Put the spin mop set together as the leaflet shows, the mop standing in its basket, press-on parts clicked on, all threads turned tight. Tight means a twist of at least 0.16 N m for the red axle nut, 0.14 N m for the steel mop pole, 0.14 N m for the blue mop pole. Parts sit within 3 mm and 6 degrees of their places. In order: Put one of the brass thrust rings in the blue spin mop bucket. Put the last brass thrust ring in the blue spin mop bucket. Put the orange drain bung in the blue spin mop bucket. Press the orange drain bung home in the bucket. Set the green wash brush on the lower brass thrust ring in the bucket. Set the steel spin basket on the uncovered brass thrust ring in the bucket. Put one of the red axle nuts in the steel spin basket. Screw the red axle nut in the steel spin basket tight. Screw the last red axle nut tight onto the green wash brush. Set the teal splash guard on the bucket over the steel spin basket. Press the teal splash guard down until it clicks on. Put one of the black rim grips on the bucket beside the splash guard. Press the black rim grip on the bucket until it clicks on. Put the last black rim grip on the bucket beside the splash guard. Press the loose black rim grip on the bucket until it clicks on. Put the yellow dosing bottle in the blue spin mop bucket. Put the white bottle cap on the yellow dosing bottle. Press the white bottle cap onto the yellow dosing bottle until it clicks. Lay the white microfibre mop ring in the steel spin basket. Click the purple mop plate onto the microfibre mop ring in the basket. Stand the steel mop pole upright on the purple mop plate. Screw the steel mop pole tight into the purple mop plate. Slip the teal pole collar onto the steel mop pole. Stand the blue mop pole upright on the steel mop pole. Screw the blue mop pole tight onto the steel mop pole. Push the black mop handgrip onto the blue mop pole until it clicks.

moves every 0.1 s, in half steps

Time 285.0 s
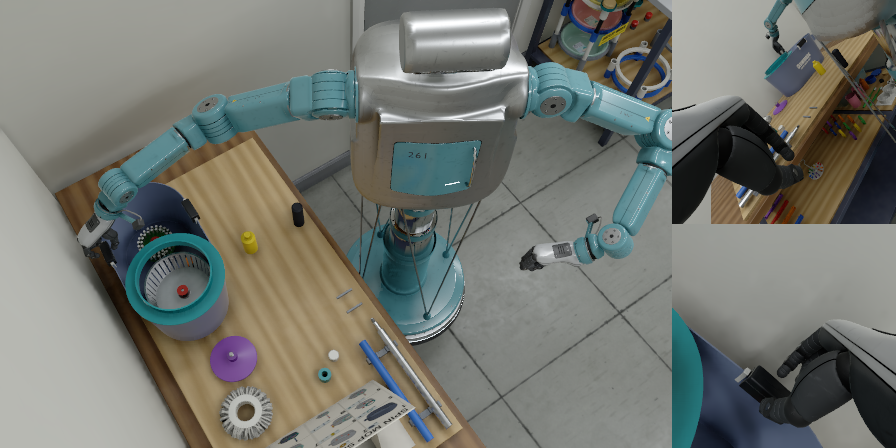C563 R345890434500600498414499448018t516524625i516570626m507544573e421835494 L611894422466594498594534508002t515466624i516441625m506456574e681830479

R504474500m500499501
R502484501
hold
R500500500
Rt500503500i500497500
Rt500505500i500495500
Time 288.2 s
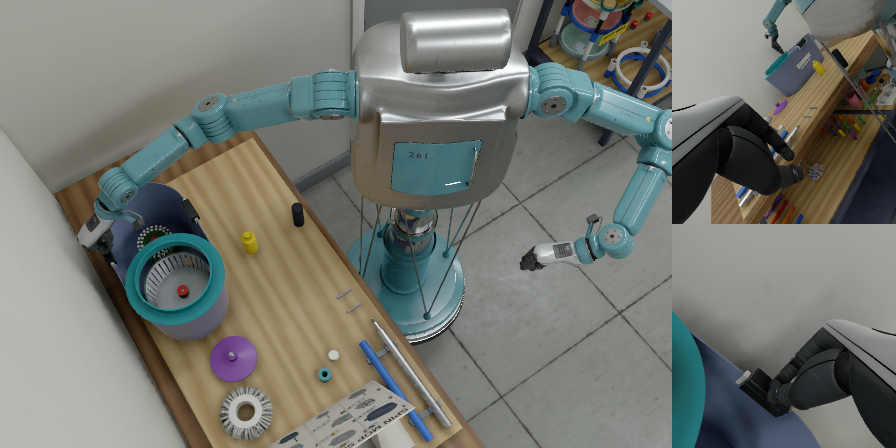C563 R346889434500600498414499449000t513539625i517548625m507544568e421835494 L611894422466594498594534508002t515466624i516441625m506456574e681830479

R500492504t502498499i500507501m500500504
R499486502t501493499i498514501m500500506
R500482500t501493500i498516502
Ri499510500
Rt501498500
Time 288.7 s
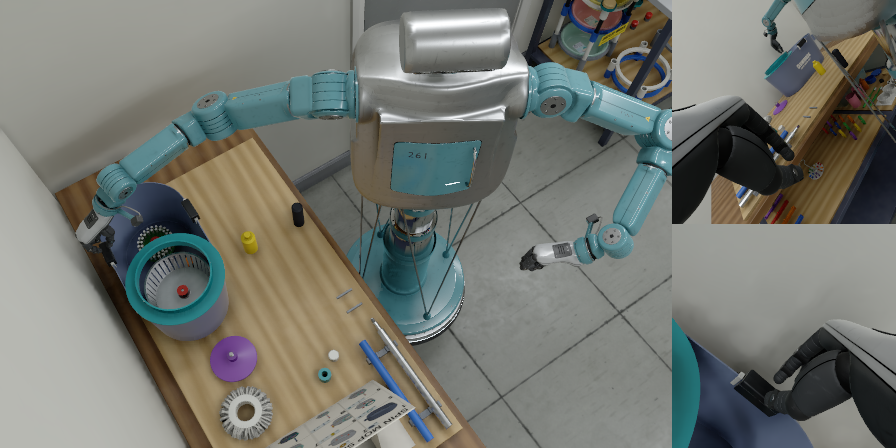C563 R346886434500600498414499449006t515532624i516562626m507544574e420834495 L611894422466594498594534508002t515466624i516441625m506456574e681830479

Ri500500499
R501500498
R503496499t500498500i499502500
R513482501500504500500t500492500i499508500
R529470507500510500500t500489500i499511500
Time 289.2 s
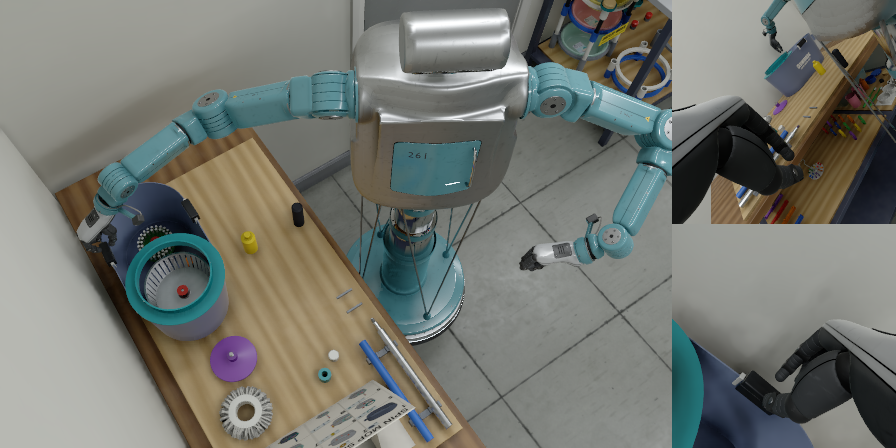C563 R347884434500600498413499451011t515528624i515566626m507544574e421834497 L611894422467594498594534508002t515466624i516441625m506456574e681830479

R563482516500520500500
R594500527501530498500e533534568
R613506531500536500500
R619502533500534500500
R622498532501530498500
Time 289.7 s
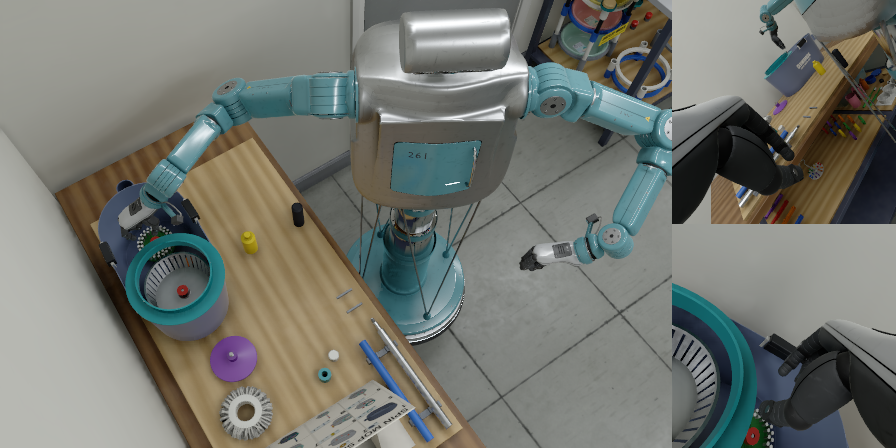C563 R374882442499600498403498476022t515521624i515573625m507544574e430843513 L611894422466594498594534508002t515466624i516441625m506456574e681830479

R621496534501526498500i500499500e540526542
R621496534501524498500e537522538
R621502537502522497500e539522532
R620518536502522497500e542526527
R615536535502522497500e546528524
